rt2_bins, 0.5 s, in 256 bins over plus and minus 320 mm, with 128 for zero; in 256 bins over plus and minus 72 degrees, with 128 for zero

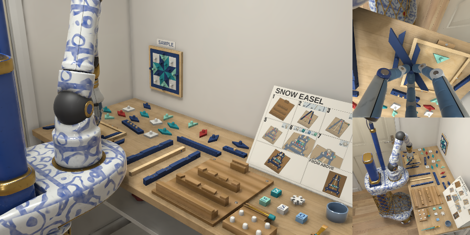R 291 253 97, 1 1 -100, 25 97 1, 8, tips 0 -11 146, 10 5 147, -11 6 146. Base. Camera -516 -963 696, 67 64 -37, 69 -72 0

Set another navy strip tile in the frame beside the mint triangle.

0 114 157 122 128 127 188 255 128 128 128 128 128 128 128 128 128 128 128 128
